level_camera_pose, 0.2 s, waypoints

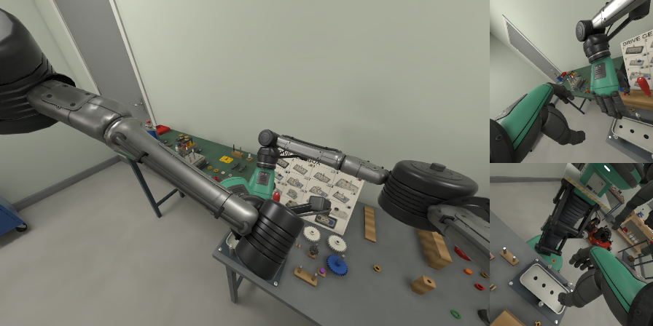R 65 432 337, 4 100 3, -32 4 -95, 65, tips 15 7 124, 21 87 125, 4 87 125, -12 87 122, -28 89 109. L -22 319 255, -16 94 31, 32 34 -88, 69, tips 15 -5 124, 24 -89 126, 6 -89 125, -10 -40 66, -21 -39 60. Base. Head 0 35. Camera 703, 0 59 81, 100 0 0
R516608334504600503468504405065t500500500i500500500m500500500r500500500l500500500 L494580314484594531532534412069t500500500i500500500m500500500r500500500l500500500 B500500500 E500500

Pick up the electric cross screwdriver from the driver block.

R516608338503600502453503412065t499500500 Lr500499500
